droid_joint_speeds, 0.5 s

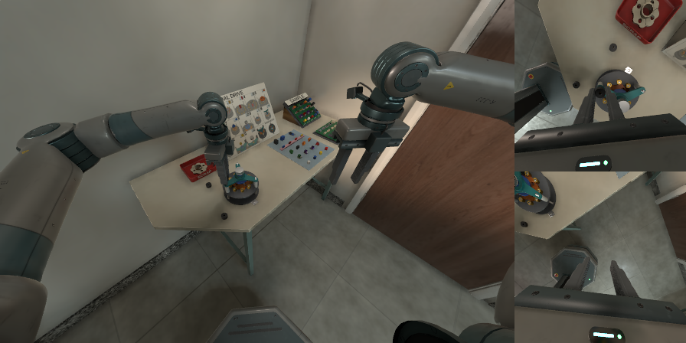R joints 106 56 -84 130 -71 98 -104, 438 -263 1008, 0 0 -100, 0 -100 0, 50. L joints 87 27 -83 105 88 -96 158, 575 83 890, 0 0 -100, 99 -16 0, 24. Torso joints 619. Base. Camera 137 -7 1347, 71 -5 -70, -7 -100 0

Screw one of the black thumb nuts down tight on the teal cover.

[0.00, 0.00, 0.00, 0.00, 0.00, 0.00, 0.00, 0.61, -0.03, 0.00, -0.01, 0.00, -0.03, 0.02, 0.00, 1.00, 0.000, 0.000, 0.000, 0.000]
